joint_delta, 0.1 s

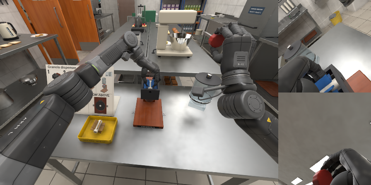R joints 52 46 -35 127 -37 -50 75, 547 -212 454, 100 1 1, -1 0 100, 34, tips 15 22 124, 21 71 125, 4 71 125, -12 64 122, -28 66 109. L joints 96 5 -68 36 109 -88 -61, 598 -5 230, -5 -3 -100, 10 99 -4, 12, tips 15 -34 123, 20 -62 125, 4 -60 124, -13 -61 121, -28 -59 109. Torso joints 242. Base. Head 5 34. Camera 126 6 561, 77 8 -63, 9 -100 -1

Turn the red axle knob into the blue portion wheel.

R500500500500499500500485t504536487i499477493m501488496l500500500 L494503500506497505500488t506481494i499519493m500508496r500502499l500500500 B500500500
